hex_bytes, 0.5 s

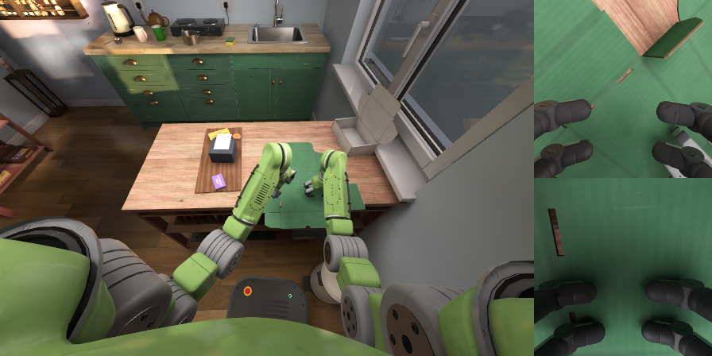R 237 741 427, -1 100 5, -100 -1 -1, 34, tips 19 -26 126, 18 24 127, -18 22 128, -18 -22 128. L 59 636 405, 12 97 22, 65 -24 72, 48, tips 18 32 130, 18 -32 131, -18 -32 131, -18 32 131. Base. Camera 1518, 0 82 57, 100 0 0

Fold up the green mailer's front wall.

800800800800800800B418007F480280081E80780081F7FB8007EE8014B66808BD72384D3969EB800800800800800800800800800800800800800800800
